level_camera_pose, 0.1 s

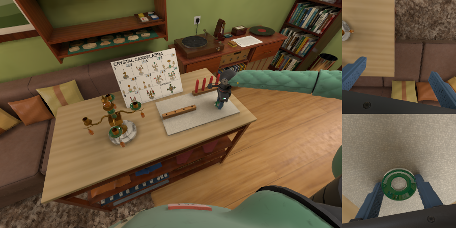R 295 678 628, 0 100 0, 9 0 100, 55. L -723 145 289, 0 100 0, -99 0 -16, 110. Base. Head -9 50. Camera 701, -3 77 63, 100 4 0
R574670407500600500509500600055 L319536322500600500401500484110 B500500500 E500500

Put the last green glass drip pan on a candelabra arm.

R574670407501600500509500600045 L319536322500600500401500483110
